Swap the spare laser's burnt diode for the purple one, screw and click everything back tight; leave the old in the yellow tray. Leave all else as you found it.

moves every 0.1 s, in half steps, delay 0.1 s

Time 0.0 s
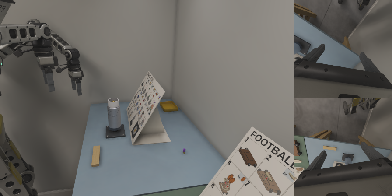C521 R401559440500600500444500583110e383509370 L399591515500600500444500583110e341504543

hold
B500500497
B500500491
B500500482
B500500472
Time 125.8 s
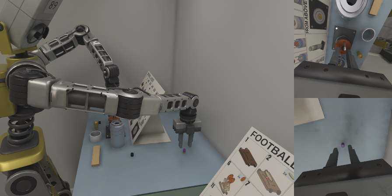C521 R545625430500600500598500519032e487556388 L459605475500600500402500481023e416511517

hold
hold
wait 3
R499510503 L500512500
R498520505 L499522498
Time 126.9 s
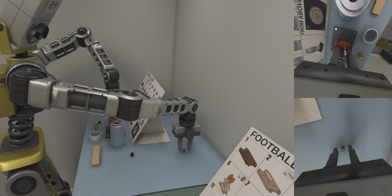C521 R544630431500600500598500519032e487559391 L459611475500600500402500481023e418514516

L500500500
hold
R500500500500500500468 L500500500498500501477
hold
hold
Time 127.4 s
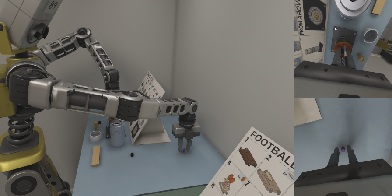C521 R544630431500600500598500519011e487559391 L459611475500600500402500481010e418514517

hold
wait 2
L500498500500454500500
L500496500500422500500
L500494500501482502500e500490491
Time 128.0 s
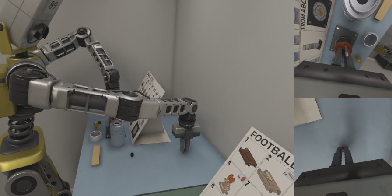C521 R544630431500600500598500519011e487559391 L460611475500600499412500453010e418513515

L500492500500564500500
L500494500500604500500
L500496500500596500500
L500498500500518500500
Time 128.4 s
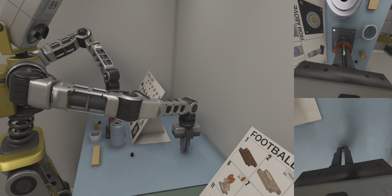C521 R544630431500600500598500519011e487559391 L459610475500600500400500503010e417515517

L500498500500436500500e500482487
L500498500500396500500
L500498500502404499500
L500498500502482499500
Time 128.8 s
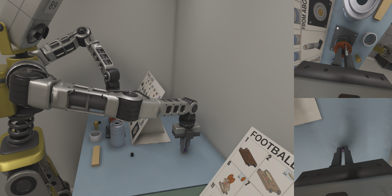C521 R544630431500600500598500519011e487559391 L460610475500600500412500453010e417512515

L500496500500564500500
L500496500498604501500e496518522
L500496500500596500500
R500500500 L500498500500518500500
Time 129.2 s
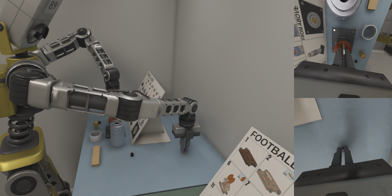C521 R544630431500600500598500519011e487559391 L459609475500600500401500511010e417515518

L500498500500442500500
L500494500500442500500
L500490500
hold
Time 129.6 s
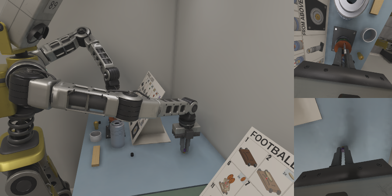C521 R544630431500600500598500519011e487559391 L460608475500600500402500481010e417513517

L500498500500500500500
hold
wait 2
R499476498 L500474500
R497452495 L500448500
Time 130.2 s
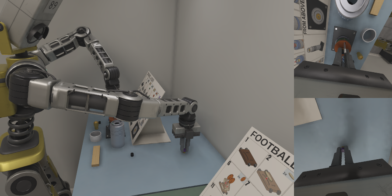C521 R544630431500600500598500519011e487558390 L459607475500600500402500481010e416512517

R489432483 L498428501
R478430471 L500422504e472460503
R466444452 L500422522
R455462440 L502426546
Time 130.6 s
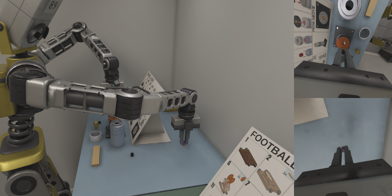C521 R541616427501600500598499519011e488551375 L460591476500600500402500481010e410504519

R447478438 L502428573
R443486444 L502430594
R442488458 L502432603
R440486475 L500432604
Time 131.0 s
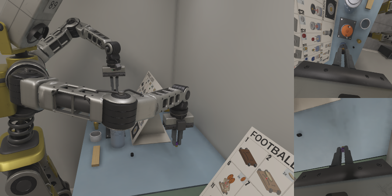C521 R529611414501600500598499519011e483549357 L460575493500600500402500481010e398502529

R435482493 L500434604e457494525
R432478509 L503434605e465494519
R427472525 L503434605e473498514
R424468540e501484502 L503434605e482500509
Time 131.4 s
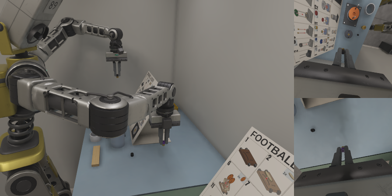C521 R515606414501600500598499519011e480547350 L461561516500600499402500481010e390501534

R421466553 L501436606e492500506
R420464563 L501436606e503502501
R419462574 L502442603e513506495
R419460581 L502454594e523508492
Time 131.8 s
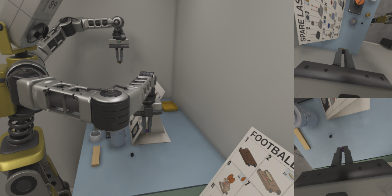C521 R500600424501600500598499519011e482545354 L461548536500600499402500481010e389501535

R420458588 L502478569
R421460591 L502500542
R425460594 L501506520
R429460596 L501504506
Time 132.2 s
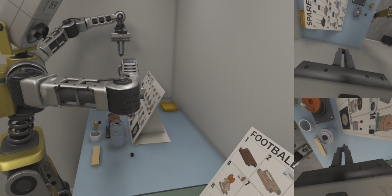C521 R480590445500600500598500519011e488541377 L461542552500600500402500481010e394504534

R430460595
R432466594
R444484582
R455508564
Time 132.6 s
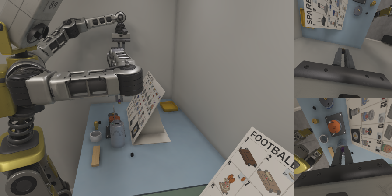C521 R466582466500600499598500519011e487537400 L461543552500600500402500481010e394504534

R469538544
R481566528
R492588515
R497596504
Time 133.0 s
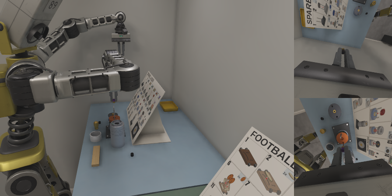C521 R460592475500600500598500519011e485543408 L462543552500600500402500481010e394504534

R500576500
R500548500
R500522500
hold
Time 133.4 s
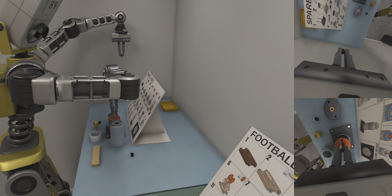C521 R460607475500600500598500519011e485549408 L462543552500600500402500481010e394504534

hold
hold
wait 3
R499506498
R499512498
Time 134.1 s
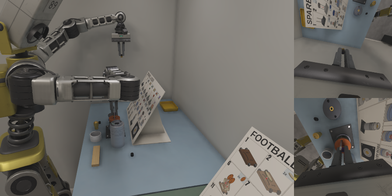C521 R459607475500600500598500519011e485550408 L462543552500600500402500481010e394504534

R498514501
R500512500
R500508500
hold
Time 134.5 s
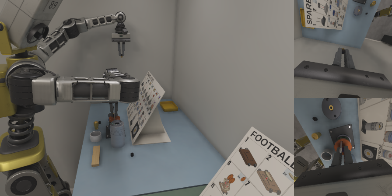C521 R459609475500600500598500519011e485551408 L461543552500600500402500481010e394504534

hold
R500510500
R500516500
R500522500
R500524500
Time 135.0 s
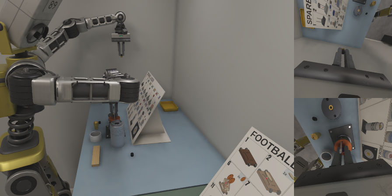C521 R459610475500600500598500519011e485551408 L461543552500600500402500481010e394504534

R500522500
hold
hold
R500508500
R500500500
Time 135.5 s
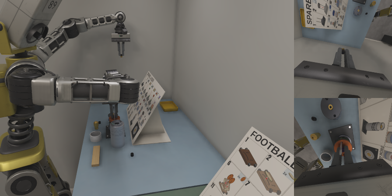C521 R459611475500600500598500519011e485552408 L461543552500600500402500481010e394504534

R500494500
R500490500
R500490500
R500494500
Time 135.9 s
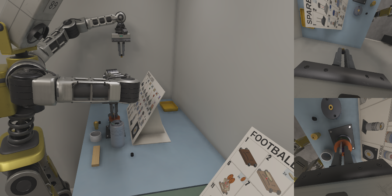C521 R459610475500600500598500519011e485551408 L462543552500600500402500481010e394504534

hold
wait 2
R500504500
R500508500
R500506500 L500500500
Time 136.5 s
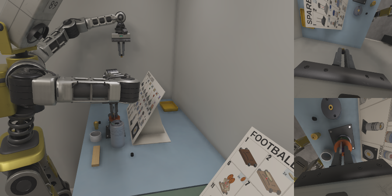C521 R459611475500600500598500519011e485551408 L462543552500600500402500481010e394504534

hold
hold
R500500500500500500513
hold
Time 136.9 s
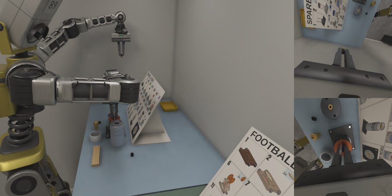C521 R459611475500600500598500519023e485552408 L462543552500600500402500481010e394504534

hold
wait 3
R500480500e501484502
R500454500e503470501
R500434500
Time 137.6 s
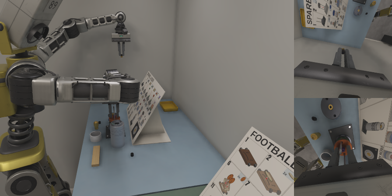C521 R459608475500600500598500519024e485548408 L462543552500600500402500481010e394504534

R498428501
R497444511500498500500
R492474527500496500500
R486508550498492501500
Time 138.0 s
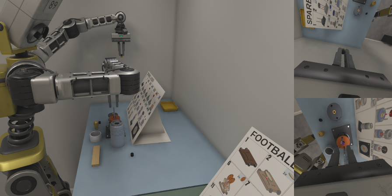C521 R459596476500600500598500520024e485543409 L462543552500600500402500481010e394504534

R481532571500486500540
R477552585500484500540
R478562586500484500540
R479566576502484499516
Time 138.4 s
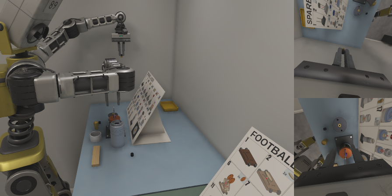C521 R455603493499600499596501529072e476547427 L462543552500600500402500481010e394504534

R484564560502486499500
R492550536502490499500
R497534515
R499518503
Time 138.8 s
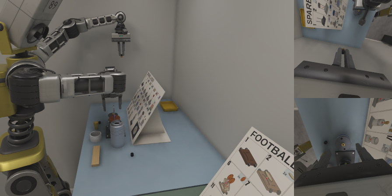C521 R452615504500600499593500538078e469553434 L462543552500600500402500481010e394504534

hold
hold
hold
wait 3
R500514500
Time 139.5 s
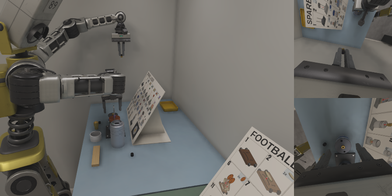C521 R452616504500600500593500538078e469553434 L462543552500600500402500481010e394504534

R500532500
R500554500
R500568500
R500558500
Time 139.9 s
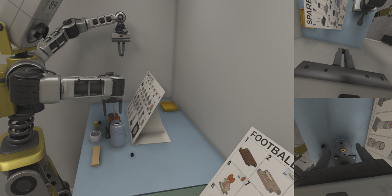C521 R452625504500600500593500538078e468559434 L462543552500600500402500481010e394504534

R500538500
R500518500
hold
hold
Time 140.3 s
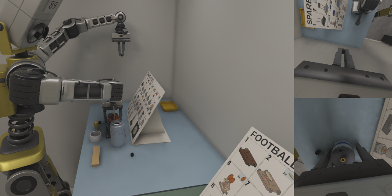C521 R452632504500600500593500538078e467561435 L462543552500600500402500481010e394504534

R500500500500500500460
R500500500500500500460
R500500500500500500460
R500500500500500500490
